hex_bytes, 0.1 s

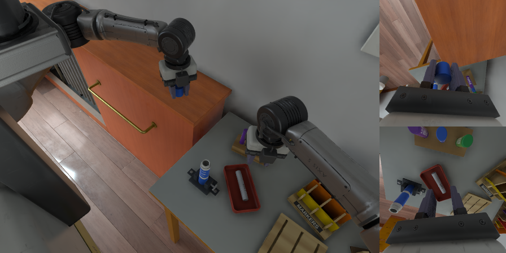R 195 520 304, 0 100 4, 99 1 -13, 33. L -23 474 508, 1 100 1, 94 -1 33, 29. Base. Camera 650, 2 79 61, 100 -2 0

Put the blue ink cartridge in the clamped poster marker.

9168128147F17E5927A69800800800800800800C6D800800800
